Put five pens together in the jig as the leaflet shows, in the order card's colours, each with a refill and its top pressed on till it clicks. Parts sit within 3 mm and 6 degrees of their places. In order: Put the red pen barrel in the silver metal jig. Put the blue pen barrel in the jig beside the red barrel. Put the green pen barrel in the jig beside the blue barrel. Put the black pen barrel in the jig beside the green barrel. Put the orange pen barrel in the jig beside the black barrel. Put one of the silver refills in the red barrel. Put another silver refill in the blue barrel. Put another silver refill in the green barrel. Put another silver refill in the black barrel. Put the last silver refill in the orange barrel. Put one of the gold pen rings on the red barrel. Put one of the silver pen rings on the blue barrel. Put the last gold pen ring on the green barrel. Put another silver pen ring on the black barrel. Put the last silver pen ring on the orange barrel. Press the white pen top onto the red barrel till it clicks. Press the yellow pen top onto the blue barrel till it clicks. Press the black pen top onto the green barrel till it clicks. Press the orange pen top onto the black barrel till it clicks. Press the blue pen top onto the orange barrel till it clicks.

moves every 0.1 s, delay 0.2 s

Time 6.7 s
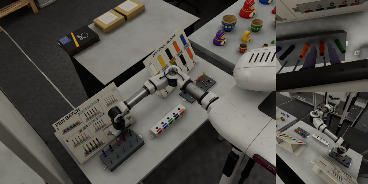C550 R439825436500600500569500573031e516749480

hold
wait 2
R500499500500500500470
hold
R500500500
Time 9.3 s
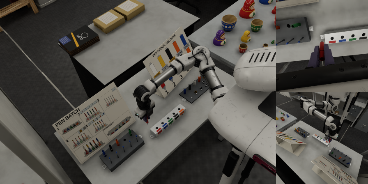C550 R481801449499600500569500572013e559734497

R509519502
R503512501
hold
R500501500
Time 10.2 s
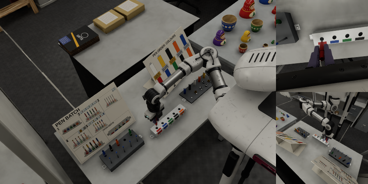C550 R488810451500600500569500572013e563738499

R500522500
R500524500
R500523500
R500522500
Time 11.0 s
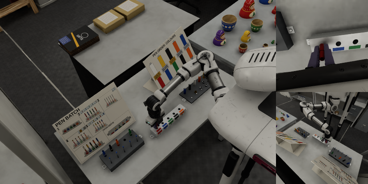C550 R488826451500600500569500573013e561746500

R500500500
hold
hold
R500500500500500500517
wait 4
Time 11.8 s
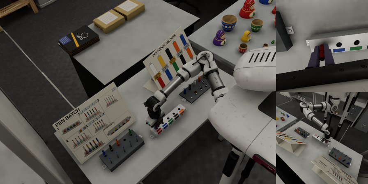C550 R488826451500600500569500573021e561746500

hold
R500495500
R500486500
R500475500
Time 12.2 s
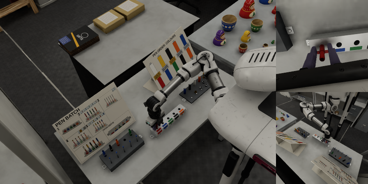C550 R488825451500600500569500573030e561746500

R500464500
R493460497
R481462491
R468470484
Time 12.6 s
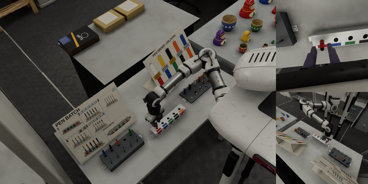C550 R487812451500600500569500572030e562739499

R459478480
R454484477
R452489476
R451492476
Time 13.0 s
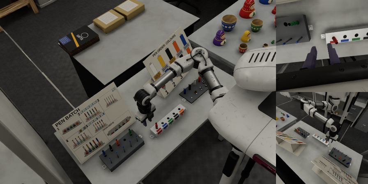C550 R471802443500600500569500572030e545734494

R451493476
R451493476
R451494476
R451494477
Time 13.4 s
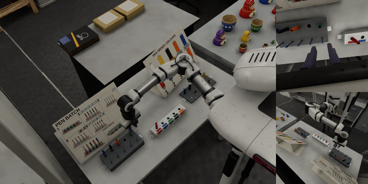C550 R449798431501600500569500572030e525734484

R451495477
R451497476
R451501476
R453509478
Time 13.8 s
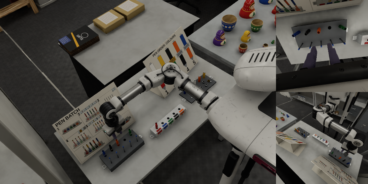C550 R429797420501600500569499572030e508736469

R457519480
R468532485
R481544492
R492549498
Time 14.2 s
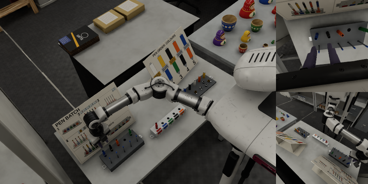C550 R414804413501600500569499573030e495742452

R497547501
R500538501
R500527501
R500516501
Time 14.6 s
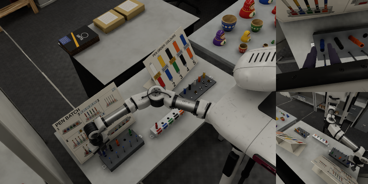C550 R412822412500600501569499573030e493752450

R500507501
hold
hold
R500500500499500500470
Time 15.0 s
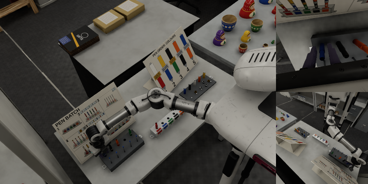C550 R412826412500600501569500573030e493754450

hold
hold
hold
hold
hold
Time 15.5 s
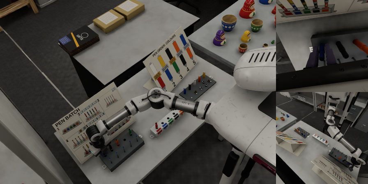C550 R412826412500600500569500573013e493754450

R500498500
R500490500
R500480500
R501466500
R503455501
